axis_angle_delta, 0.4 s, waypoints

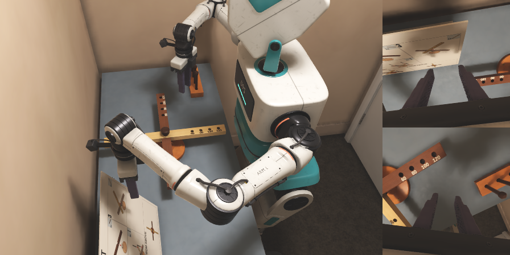R 294 -297 166, 0 1 -100, -62 -78 0, 38. L 522 200 240, 0 0 -100, -2 -100 0, 56. Base. Camera 439 789 1143, -10 -66 -75, -99 16 0

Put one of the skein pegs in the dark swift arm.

right position: -5.1 -9.0 0.2; rotation: -0.91 -0.40 -0.08 0.5; gripper: 3.0
left position: 0.0 0.0 0.0; rotation: 0.86 -0.51 0.05 0.1
base: 0.0 0.0 0.0
